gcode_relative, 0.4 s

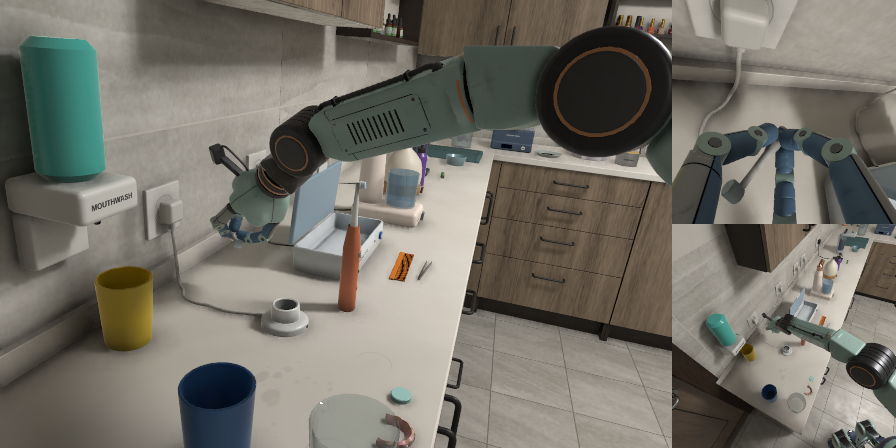R 758 344 948, 68 19 -71, 28 -96 1, 6, tips 0 -15 146, 3 2 145, -12 8 146. Camera 3 549 1240, 84 -44 -33, -44 -90 7

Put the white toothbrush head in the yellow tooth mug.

G91 G1 X-38.9 Y40.0 Z12.6 A18.7 B12.2 C-2.0 S0.0
